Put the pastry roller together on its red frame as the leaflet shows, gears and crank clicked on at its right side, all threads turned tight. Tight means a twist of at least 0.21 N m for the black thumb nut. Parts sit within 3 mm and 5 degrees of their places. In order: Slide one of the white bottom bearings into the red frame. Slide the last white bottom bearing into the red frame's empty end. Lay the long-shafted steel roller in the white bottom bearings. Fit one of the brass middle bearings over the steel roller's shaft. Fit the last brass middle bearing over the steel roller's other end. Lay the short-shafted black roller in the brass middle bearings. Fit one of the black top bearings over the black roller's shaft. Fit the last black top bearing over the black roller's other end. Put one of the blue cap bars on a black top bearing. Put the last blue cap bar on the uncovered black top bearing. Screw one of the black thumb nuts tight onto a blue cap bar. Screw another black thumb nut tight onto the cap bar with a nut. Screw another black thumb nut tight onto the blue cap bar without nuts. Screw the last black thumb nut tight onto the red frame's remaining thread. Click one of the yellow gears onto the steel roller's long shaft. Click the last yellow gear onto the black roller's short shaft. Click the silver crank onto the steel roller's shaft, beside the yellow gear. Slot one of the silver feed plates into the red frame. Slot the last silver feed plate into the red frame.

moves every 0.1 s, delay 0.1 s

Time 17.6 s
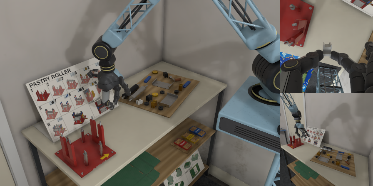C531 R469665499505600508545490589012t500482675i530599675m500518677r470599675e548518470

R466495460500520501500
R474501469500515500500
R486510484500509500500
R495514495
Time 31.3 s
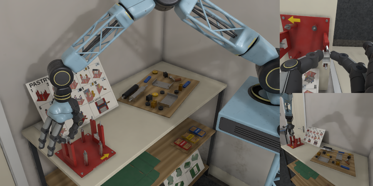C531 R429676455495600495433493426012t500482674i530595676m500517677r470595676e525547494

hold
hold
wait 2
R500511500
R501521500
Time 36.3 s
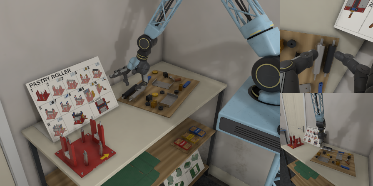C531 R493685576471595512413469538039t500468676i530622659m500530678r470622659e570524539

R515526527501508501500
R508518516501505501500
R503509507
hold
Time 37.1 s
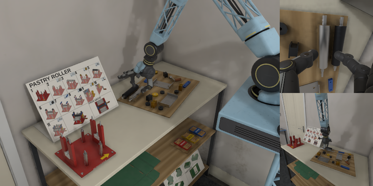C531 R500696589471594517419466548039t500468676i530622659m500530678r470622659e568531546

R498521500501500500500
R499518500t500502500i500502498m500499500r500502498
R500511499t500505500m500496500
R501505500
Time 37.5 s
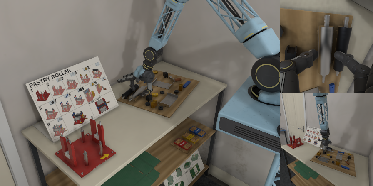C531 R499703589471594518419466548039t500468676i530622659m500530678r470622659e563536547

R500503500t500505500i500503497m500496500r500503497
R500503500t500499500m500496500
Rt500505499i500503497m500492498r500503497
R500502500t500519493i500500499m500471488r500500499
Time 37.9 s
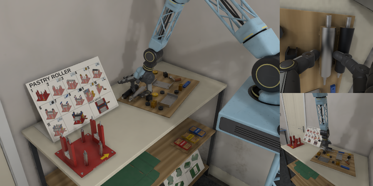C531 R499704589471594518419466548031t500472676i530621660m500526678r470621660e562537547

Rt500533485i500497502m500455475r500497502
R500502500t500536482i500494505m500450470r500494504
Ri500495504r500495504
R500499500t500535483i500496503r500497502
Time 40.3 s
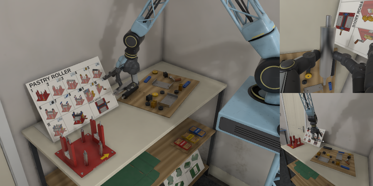C531 R480671550480597513420476556026t500475675i530608671m500524677r470598675e560515510

R470485439497503496500
R471485439496503496500
R471485439496502496500
R471485440496502496500
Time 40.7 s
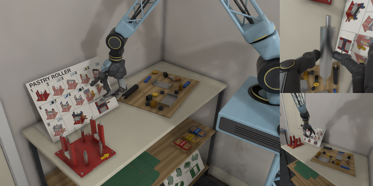C531 R467665524487599509422484560026t500475675i530608671m500524677r470598675e555515496

R470485439496503496500
R470485439496503496500
R470486440496503497500
R471493441496503497500
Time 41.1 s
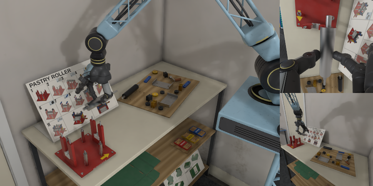C531 R454658498493600504424492564026t500475675i530608671m500524677r470598675e549518486

R473503444497502497500
R478523455497502497500
R485538469
R493537486
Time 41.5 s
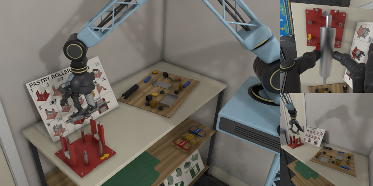C531 R443660475498600500426499567026t500475675i530608671m500524677r470598675e539526477

R498525495499500501500
R501512501
R501504502
hold
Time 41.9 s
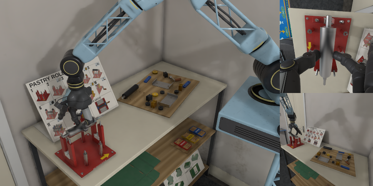C531 R441672471499600499426500568026t500475675i530608671m500524677r470598675e533533476

R501499500500500500500
hold
R500502500
R499505500501500499500
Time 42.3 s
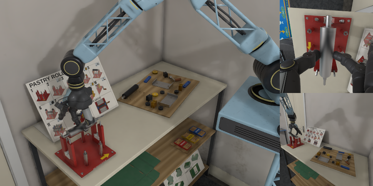C531 R441672471499600498426500568026t500475675i530608671m500524677r470598675e533533476

R499512500
R499519500
R500526500
R500528500
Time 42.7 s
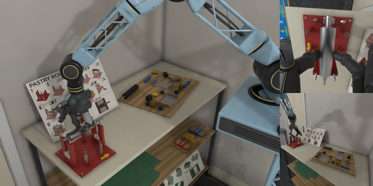C531 R440677471500600499426500568026t500475675i530608671m500524677r470598675e531536475

R501525500
R500519501
R501512501
R501508500
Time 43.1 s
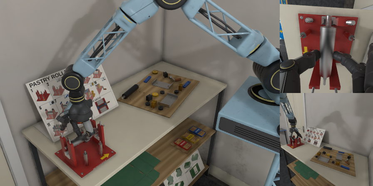C531 R440687471500600499426500568026t500475675i530608671m500524677r470598675e526541475

R500506500
R500505500
R500503500
hold
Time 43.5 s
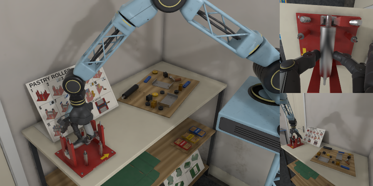C531 R440691471499600499426500568026t500475675i530608671m500524677r470598675e525543475

hold
hold
R501503500
R501507500t500526489m500460480r500499500
R501508500t500509497m500485495
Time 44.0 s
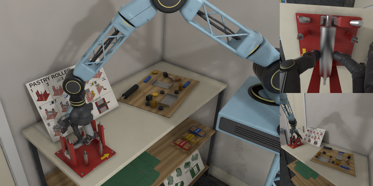C531 R440691471499600499426500568026t500475675i530608671m500524677r470598675e525544475

R500506500t500499500m500500501r500501500
R500503500m500501500r500501500
Rt500499500
hold
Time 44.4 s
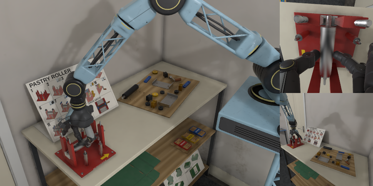C531 R440694471499600499426500568030t500473675i530608671m500527678r470599675e524545475

Rt500497500m500501499
Rt500492500i500506496m500506499r500509495
Rt500491501i500507495m500507500r500515491
Rt500494501r500519487
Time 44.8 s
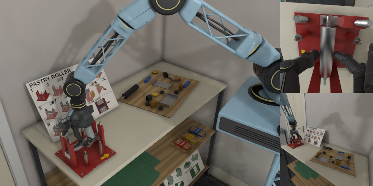C531 R440694471499600499426500568035t500470675i530609670m500529677r470600675e524545475

R500499501i500506496m500502501r500516488
R500490501i500505496r500512491
R500478500i500506495r500507494
R501462500i500508493r500504497
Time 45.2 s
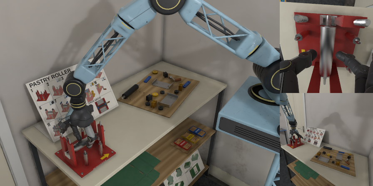C531 R440693471499600499426500568046t500464676i530616665m500534678r470620661e525544475

R502452501t500502500i500507494m500498500r500502498
R504453505t500505500m500495500
R507463509
R508476510500499499500t500505500i500501499m500495500
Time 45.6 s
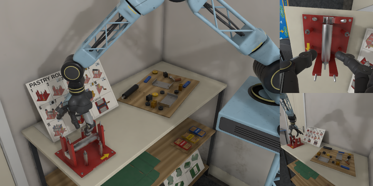C531 R441674472499600499426500568043t500466676i530624658m500532678r470624657e532534475

R510484512t500509498i500498501m500487497r500498502
R517491520500498500500t500501500i500500499m500499500r500501500
R526495530501498500500t500500501i500501499
R536503542501497500500t500498501m500505502
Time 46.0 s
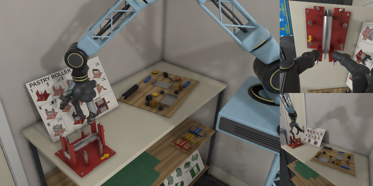C531 R446666477499600499425500566026t500473675i530623658m500522677r470624658e538527478

R541509547501497500500m500502501
R543513551500497500500
R543513551500496500500
R543513551501496501500
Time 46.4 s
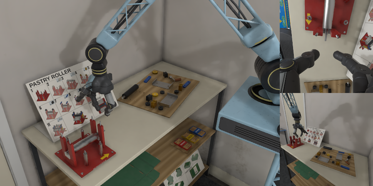C531 R462669496498600500422498563033t500471676i530625657m500527678r470624658e546520487

R544512550501496501500
R544512549501496500500
R543513550501497500500
R543513550501497500500
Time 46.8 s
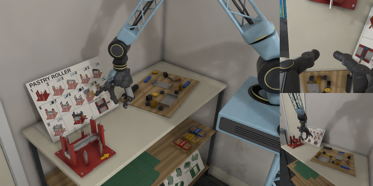C531 R481674517497600501419497558033t500471676i530625657m500527678r470624658e554516499

R543512551501497500500
R543512551501496500500
R543514550501496500500
R543518549501496500500
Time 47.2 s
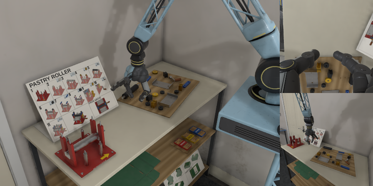C531 R499679538496600502416496554033t500471676i530625657m500527678r470624658e562515511

R541523547501497500500
R535528541501497501500
R528531532
R519526521501498500500
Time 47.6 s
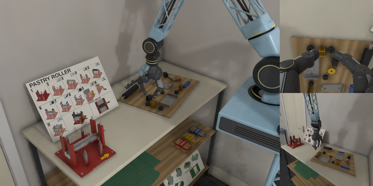C531 R516688558495600503413494549033t500471676i530625657m500527678r470624658e567518526

R511518513
R505508506
R501503502
hold
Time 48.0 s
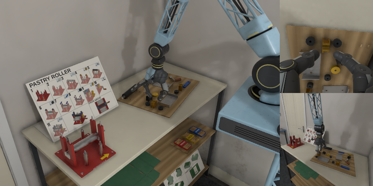C531 R522695564495600503412494548033t500471676i530625657m500527678r470624658e567523533

hold
R500508499
R501515499499500500500
R500517500
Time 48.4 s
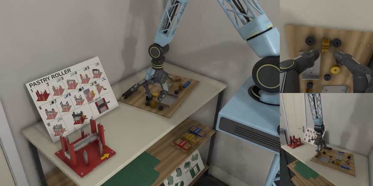C531 R522696564495600504412494548033t500471676i530625657m500527678r470624658e566523533

R500513500t500502500m500498500
R501508499t500505500m500494500
R500505499t500505500
Rt500505500m500494500
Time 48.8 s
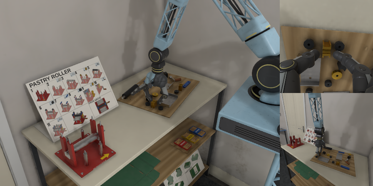C531 R522702564495600503412495548030t500473676i530625657m500525678r470624658e563527536

R500502500t500505500m500494500
R500502500t500505500m500494500
Rt500505500m500494500
R500503500t500506498i500499501m500490496r500500499
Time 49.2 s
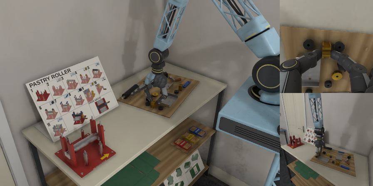C531 R522702564495600503412494548017t500478676i530625657m500519679r470624658e563528536

Rt500519491i500494505m500470484r500497502
Rt500531483i500493506m500453470r500494505
R501501500t500534481i500492506m500450465r500494505
R501501500t500534481i500492506m500449465r500495504
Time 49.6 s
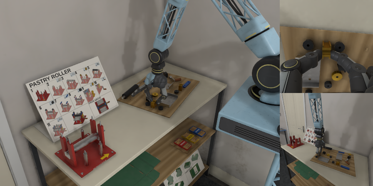C531 R522703564495600503412494548013t500481675i530620660m500517678r470617664e562528537

R500500500t500533482i500492506r500495503
R500492500i500492505r500495503
R500482500i500492505r500497502
R500478500i500492505r500494504
